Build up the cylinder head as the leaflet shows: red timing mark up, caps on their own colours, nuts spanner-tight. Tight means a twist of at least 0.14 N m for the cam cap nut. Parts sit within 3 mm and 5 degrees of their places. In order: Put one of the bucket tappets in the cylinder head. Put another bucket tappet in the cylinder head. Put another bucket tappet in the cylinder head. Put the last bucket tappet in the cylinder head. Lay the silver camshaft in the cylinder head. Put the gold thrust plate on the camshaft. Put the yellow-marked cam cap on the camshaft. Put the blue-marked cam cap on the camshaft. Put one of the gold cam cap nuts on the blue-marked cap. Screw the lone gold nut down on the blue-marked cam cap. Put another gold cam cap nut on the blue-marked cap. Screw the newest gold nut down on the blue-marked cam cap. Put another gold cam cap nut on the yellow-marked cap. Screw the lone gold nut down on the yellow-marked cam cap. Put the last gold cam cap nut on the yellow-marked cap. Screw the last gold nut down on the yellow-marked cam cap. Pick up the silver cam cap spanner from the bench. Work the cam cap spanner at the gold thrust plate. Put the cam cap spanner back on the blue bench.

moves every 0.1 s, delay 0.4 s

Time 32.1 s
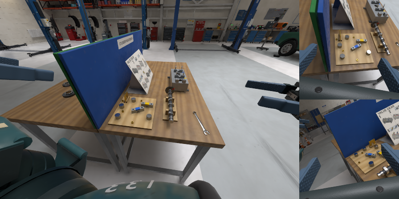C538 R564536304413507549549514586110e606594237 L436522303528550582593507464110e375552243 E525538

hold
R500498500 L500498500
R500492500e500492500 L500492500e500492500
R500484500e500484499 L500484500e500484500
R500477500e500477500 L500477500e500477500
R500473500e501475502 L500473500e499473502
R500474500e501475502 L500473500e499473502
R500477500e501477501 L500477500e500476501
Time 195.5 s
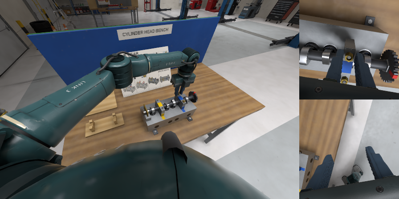C549 R618549300520595524577500436059e635539231 L540604353500600500591500542021e475544317 E510549

L500500500500464500500
L500500500500485500500
L500500500
hold
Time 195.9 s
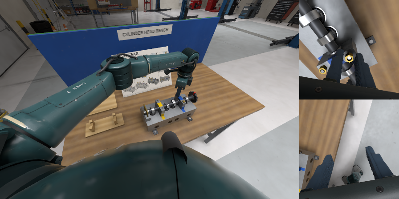C549 R618549300520595524577500436059e635539231 L540605353500600499528501596021e475546316 E510549

L500500500500501500479
hold
hold
hold
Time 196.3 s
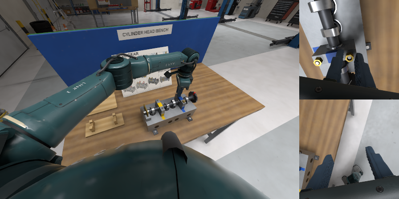C549 R618549300520595524577500436059e635539231 L540605353500600500505500600021e475546317 E510549

L500500500500504500500
L500500500500524500500
L500500500500546500500
L500500500500558500500
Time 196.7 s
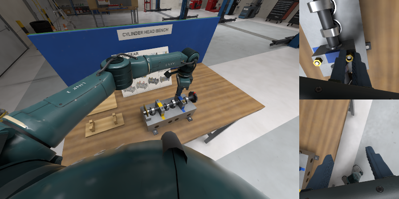C549 R618549300520595524577500436059e635539231 L540605353500600500506500600012e475546316 E510549

L500500500500560499500
L500500500500561499500
L500500500500560499500
L500500500500560499500
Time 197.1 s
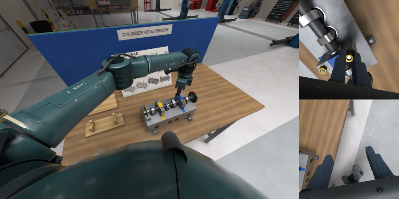C549 R618549300520595524577500436059e635539231 L540605353499600500548500588012e476546316 E510549

L500500500501561499500
L500500500501561499500
L500500500500561499500
L500500500500560499500
